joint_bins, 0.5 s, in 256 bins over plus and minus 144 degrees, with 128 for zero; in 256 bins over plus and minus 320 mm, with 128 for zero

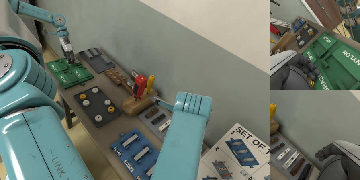R joints 118 101 -113 124 69 -58 29, 405 -441 263, 0 0 -100, 100 0 0, 96, tips 15 -12 123, 21 106 124, 4 106 125. L joints 36 63 -55 85 -73 61 92, 384 335 37, -1 0 -100, 0 100 0, 40, tips 15 -19 124, 24 -74 125, 6 -75 125. Torso joints 337. Base. Camera 42 -502 706, 56 44 -71, 73 -66 17

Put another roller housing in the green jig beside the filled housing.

128 128 128 128 128 128 128 255 128 128 128 128 128 128 128 128 128 128 130 128 131 128 128 129 114 128 128 128 128 128 128 128 128 128 128 128 128 128
